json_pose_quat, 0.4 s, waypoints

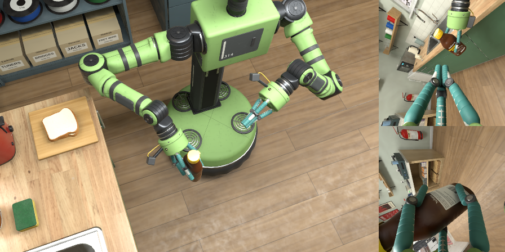R 491 -319 122, 76 26 -60, -33 -65 -69, 64. L 439 -124 246, 35 -89 -31, -89 -21 -40, 2. Camera 838 -480 1327, -38 16 -91, 34 94 2
{"right": {"position": [0.491, -0.319, 0.122], "rotation": [0.283, -0.839, 0.312, -0.345], "gripper": 0.064}, "left": {"position": [0.439, -0.124, 0.246], "rotation": [0.220, 0.555, -0.589, 0.545], "gripper": 0.002}}

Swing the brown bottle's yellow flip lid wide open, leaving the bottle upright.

{"right": {"position": [0.494, -0.246, 0.128], "rotation": [0.299, -0.853, 0.274, -0.329], "gripper": 0.058}, "left": {"position": [0.440, -0.154, 0.225], "rotation": [0.175, 0.552, -0.603, 0.548], "gripper": 0.001}}
